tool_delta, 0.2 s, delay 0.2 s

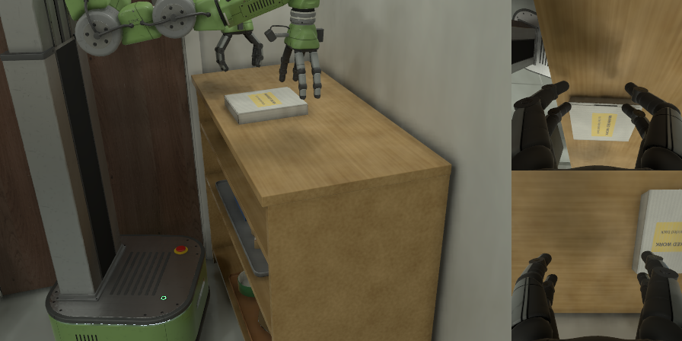R 86 420 1331, -7 100 -2, -28 0 96, 126, tips 19 -75 146, 18 74 147, -18 74 147, -18 -73 147. L -69 450 1651, 4 99 -13, 96 0 29, 82, tips 19 49 147, 18 -49 147, -18 -49 147, -18 49 146. Base. Camera 545, -2 44 90, 100 5 0

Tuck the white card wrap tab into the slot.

done
